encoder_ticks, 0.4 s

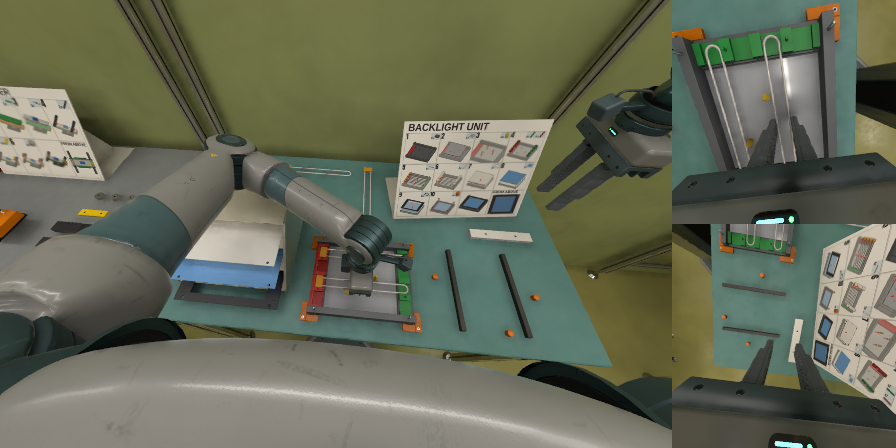R joints 123 72 -115 120 -78 91 -44, 475 -419 267, 0 0 -100, 100 0 0, 40. L joints 72 8 -103 128 65 -89 -147, 324 -33 21, 0 -1 -100, -100 -1 0, 26. Torso joints 775. Base. Head 6 57. Camera 124 4 637, 54 6 -84, 10 -100 0
3442,2863,745,3412,1155,3083,1547,40,2862,2144,874,3509,2792,1034,371,26,775,0,0,2048,2113,2699

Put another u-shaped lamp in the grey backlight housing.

3442,2862,745,3411,1155,3083,1546,40,2861,2144,874,3508,2792,1034,370,40,775,0,0,2048,2111,2698
